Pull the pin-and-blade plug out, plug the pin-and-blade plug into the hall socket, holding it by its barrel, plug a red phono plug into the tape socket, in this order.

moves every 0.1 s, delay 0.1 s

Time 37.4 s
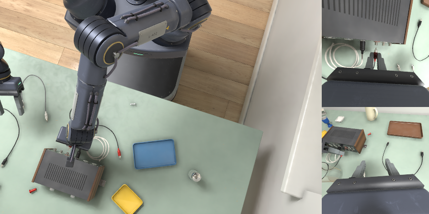C582 R373738279500565424400500501058e358643376 L418761253460590484411466530010e467651310

L500500496
L500499496
L500499496
L500499497
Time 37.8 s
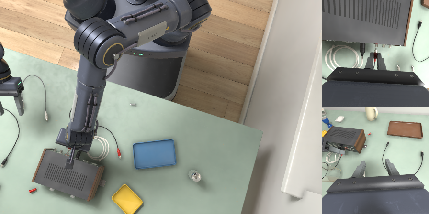C582 R373738279500565424400500501058e358643376 L418761251460590484411466530010e467652309

L500499498
hold
hold
hold
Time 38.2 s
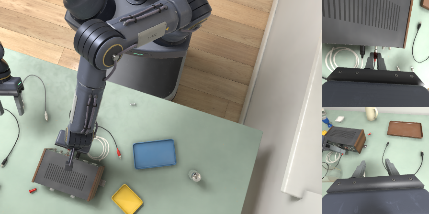C582 R373738279500565424400500501058e358643376 L417761250460590484411466530010e467652309

L500499498
L499499495
L499499493
L498499491
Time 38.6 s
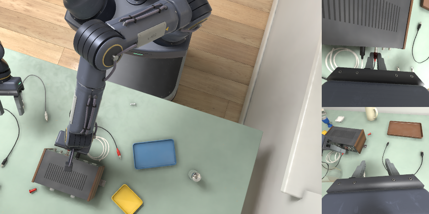C582 R373738279500565424400500501058e358643376 L417761250460590485411466530010e466653309

L498499489
L497499488
hold
hold
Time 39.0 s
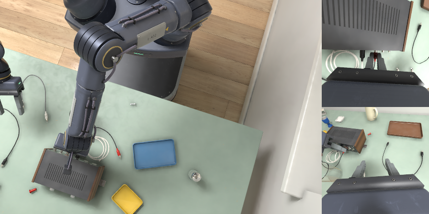C582 R373738279500565424400500501058e358644376 L417761248461591487411466530010e466655308

L499499494
L500499497
L501499500498499501500
L502499502
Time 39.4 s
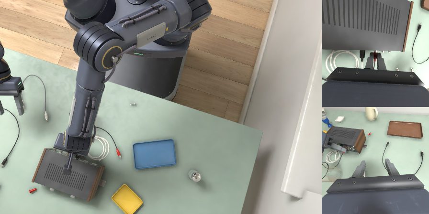C582 R373738279500565424400500501058e358644376 L417761248460591485411466530010e466654308

hold
hold
L502499502500500500510
hold
hold
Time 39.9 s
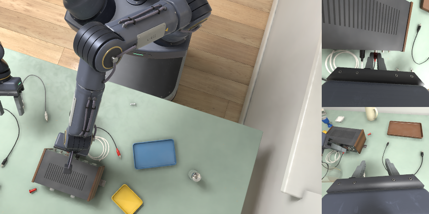C582 R373738279500565424400500501058e358643376 L417761248460590485411466530011e466654308

hold
L501498501
L502496502
L504491504
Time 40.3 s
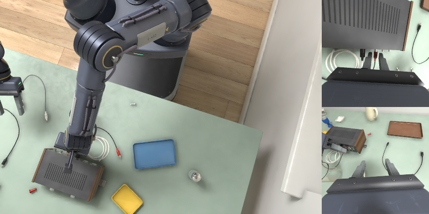C582 R373738279500565424400500501058e358643376 L417761249460590485411466530020e466653309

L507483507
L509475510500500500504
L513467513499500501500
L515463516498499502512
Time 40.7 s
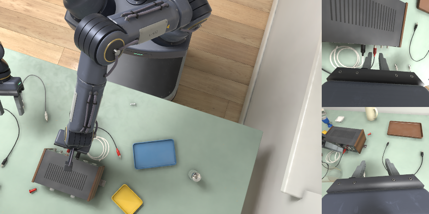C582 R373738279500565424400500501058e358643376 L420753252460590484411466530020e470644314

L514464516494498506500
L512467515491497510512
L512469513489497511500
L512470513489497511506
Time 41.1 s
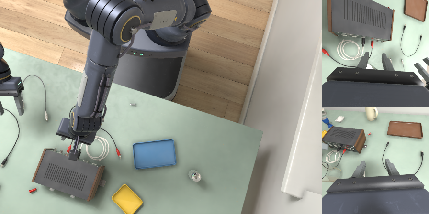C582 R373738279500565424400500501058e358644376 L425739258452584474414460531042e486630316

L511476512491498508500
L510481509493498506500
L507484508495499505500
L504486505496499505500
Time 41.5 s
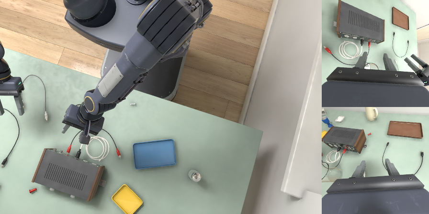C582 R373738279500565424400500501058e358644376 L429729262444574463417454533048e513628305

L502489505497500504500
L501495503498500502503
hold
hold
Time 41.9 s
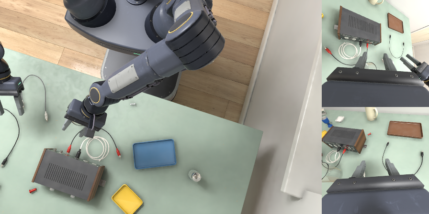C582 R373738279500565424400500501058e358644376 L430726263442570460419453535048e518630302

hold
hold
hold
hold
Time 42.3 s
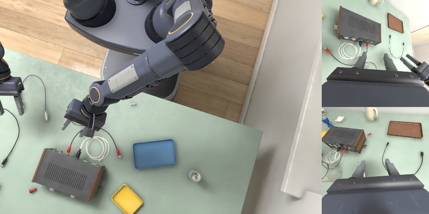C582 R373738279500565424400500501058e358644376 L430726263441570460419452535051e518630302

hold
hold
hold
hold
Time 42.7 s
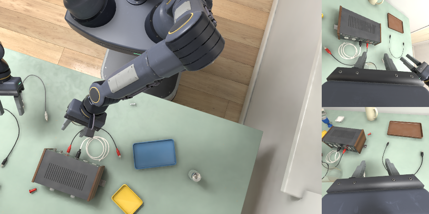C582 R373738279500565424400500501058e358644376 L430726263441570460419452535051e518630302

hold
hold
hold
hold
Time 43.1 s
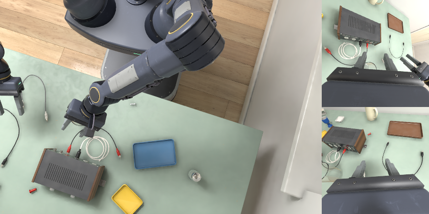C582 R373738279500565424400500501058e358644376 L430726263441570460419452535051e518630302

done
